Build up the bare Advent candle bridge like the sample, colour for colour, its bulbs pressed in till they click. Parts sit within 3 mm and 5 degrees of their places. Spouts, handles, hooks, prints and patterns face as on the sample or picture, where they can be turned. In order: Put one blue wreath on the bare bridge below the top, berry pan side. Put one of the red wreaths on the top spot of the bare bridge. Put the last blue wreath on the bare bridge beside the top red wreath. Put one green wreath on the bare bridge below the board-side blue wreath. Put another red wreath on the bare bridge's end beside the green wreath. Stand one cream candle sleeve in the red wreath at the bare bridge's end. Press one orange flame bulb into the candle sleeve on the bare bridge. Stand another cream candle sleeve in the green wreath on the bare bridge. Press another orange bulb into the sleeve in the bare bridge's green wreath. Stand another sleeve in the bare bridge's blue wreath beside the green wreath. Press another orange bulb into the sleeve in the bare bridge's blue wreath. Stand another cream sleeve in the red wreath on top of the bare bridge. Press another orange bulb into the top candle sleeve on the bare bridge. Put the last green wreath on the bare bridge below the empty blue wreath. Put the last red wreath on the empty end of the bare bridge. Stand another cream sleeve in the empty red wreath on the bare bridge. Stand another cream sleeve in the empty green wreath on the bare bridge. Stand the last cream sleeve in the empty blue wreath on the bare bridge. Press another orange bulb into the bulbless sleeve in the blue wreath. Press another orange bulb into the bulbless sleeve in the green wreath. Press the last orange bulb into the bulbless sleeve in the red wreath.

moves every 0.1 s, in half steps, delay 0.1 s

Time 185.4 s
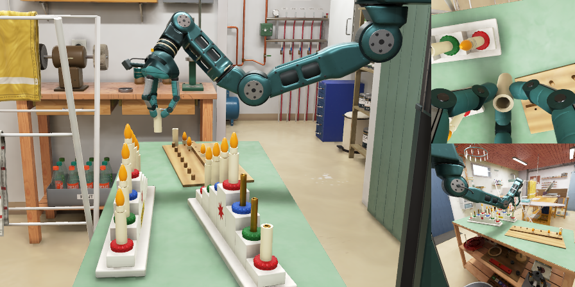C514 R459560578493600493553510584015t500484651i514508652m487507652e524545591

R531488391500486500500
R535490393500486500500
R539490395498488500500
R541490395498488500500i484490490m515492491
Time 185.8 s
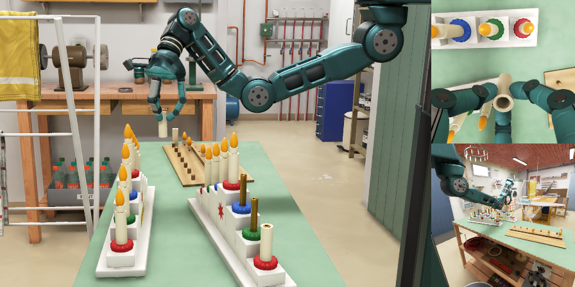C514 R465557554494600493544509589015t500484651i514508652m487507652e524547577

R545490397500488498500
R547492397500488498500
R548492399500490500500
R550492401500490500500
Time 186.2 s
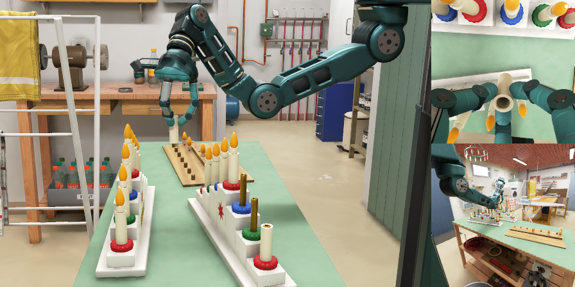C514 R475555532495600493536509593015t500484651i514508652m487507652e527548564

R554492401498490500500
R556492401498492500500
R558494403500492500500
R560494405500492500500m515493492
